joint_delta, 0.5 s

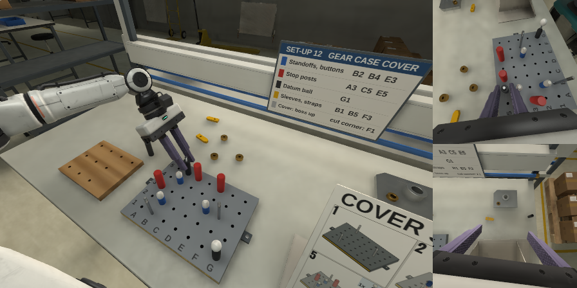R joints 124 64 -91 110 -81 105 -117, 438 -334 309, 28 -9 -95, -31 -95 0, 128. L joints 76 60 -79 88 110 -80 -75, 475 258 72, -7 -47 -88, -99 17 -1, 27. Torso joints 373. Base. Camera 148 31 498, 69 27 -67, 37 -93 0

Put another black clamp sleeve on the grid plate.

L528503517508508464527499 B500500500
